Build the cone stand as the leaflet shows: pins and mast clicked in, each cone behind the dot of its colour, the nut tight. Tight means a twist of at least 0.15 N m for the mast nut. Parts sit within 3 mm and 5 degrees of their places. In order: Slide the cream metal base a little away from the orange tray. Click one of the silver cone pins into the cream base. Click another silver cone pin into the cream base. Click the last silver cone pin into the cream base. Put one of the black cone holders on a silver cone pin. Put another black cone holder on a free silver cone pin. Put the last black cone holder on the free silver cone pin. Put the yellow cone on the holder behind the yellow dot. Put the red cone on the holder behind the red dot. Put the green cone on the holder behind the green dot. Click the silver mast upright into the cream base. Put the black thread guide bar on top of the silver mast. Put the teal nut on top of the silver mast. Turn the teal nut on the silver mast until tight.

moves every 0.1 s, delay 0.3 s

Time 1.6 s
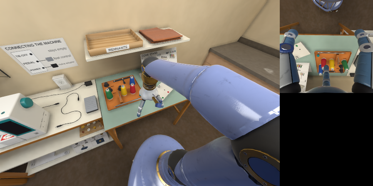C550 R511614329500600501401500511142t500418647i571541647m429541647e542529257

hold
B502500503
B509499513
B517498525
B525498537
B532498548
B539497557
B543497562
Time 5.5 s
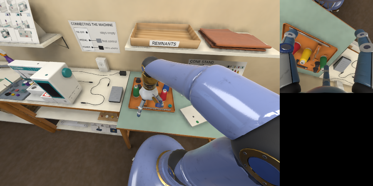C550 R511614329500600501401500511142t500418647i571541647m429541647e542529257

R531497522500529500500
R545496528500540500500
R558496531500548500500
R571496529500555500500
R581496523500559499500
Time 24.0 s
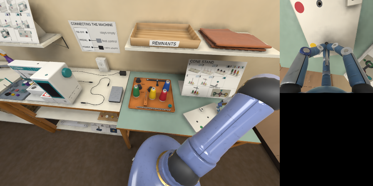C550 R646651339502600503532497595002t500491647i508505647m492504647e586552295

R500486500t500491500i507504500m493504500
R500473500500499500500t500490500i508504500m492505500
R497464500t500492501
R493462502m496503501
R483466505
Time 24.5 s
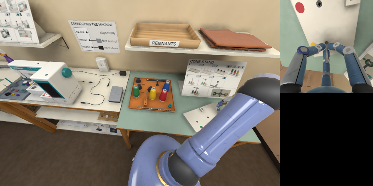C550 R646649340502600503533497594010t500487646i511507646m489506646e585551295

R471473508
R458481511m499500500
R450487512499500500500
R446492512
R445494512499500501500
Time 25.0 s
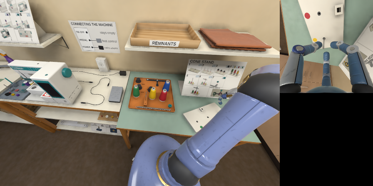C550 R638631341502600503532497595026t500479647i518510646m482510647e577544291

R445496512
R446497512
R445497512
R444498512499500501500
R445498512
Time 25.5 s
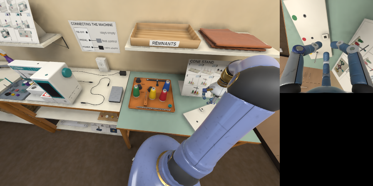C550 R610627348502600502533497594026t500479647i518510646m482510647e562536286

R445498512
R445498512
R446498512
R446498512
R445498512499501501500
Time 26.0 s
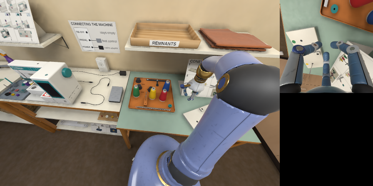C550 R581626354502600501533498594026t500479647i518510646m482510647e552533283

R444498512
R445499513
R446499512
R445500512
R445503512500500501500
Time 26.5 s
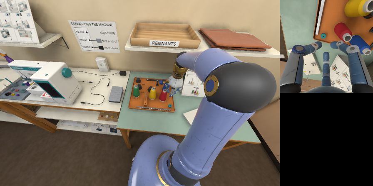C550 R551625360501600500534499594026t500479647i518510646m482510647e546533284

R448505512
R456510510500500501500
R467515507
R481517504
R492515501
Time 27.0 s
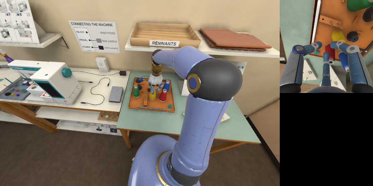C550 R522626366501600500534500594026t500479647i518510646m482510647e540536292

R498509500
hold
hold
hold
hold
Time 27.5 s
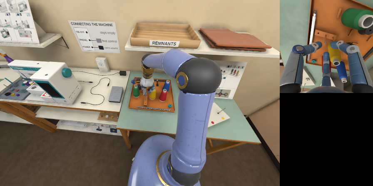C550 R512633368501600500534500594026t500479647i518510646m482510647e536539298

R500513499
R501527498
R501535498
R500535499
R500529499
R500520499e503506510
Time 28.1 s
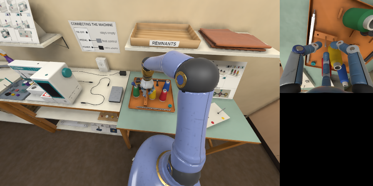C550 R512639368500600500534500594026t500479647i518510646m482510647e536540300

R500510499e503503505
hold
hold
hold
Rt500504500i498499501m502499500
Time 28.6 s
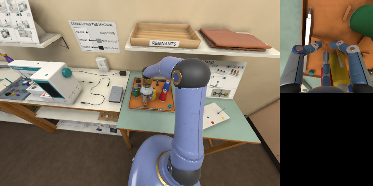C550 R512652368500600500534500594026t500479647i518510646m482510647e536544305

Rt500506500i496498501m504498500
Ri496498500m504498500
Rt500506500i495497500m504498500
Rt500506500i495497500m504498500
Rt500506500i495498500m504498500
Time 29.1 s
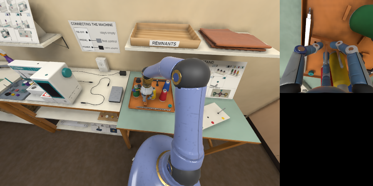C550 R512652368500600500534500594020t500483647i516509647m484509647e536543305

Rt500506500i495497500m505498500
Rt500506500i495497500m505497500
Rt500502500i495497500m505497500
Rt500500499i499499499m505497500
Rt500505497i496497497m503498498
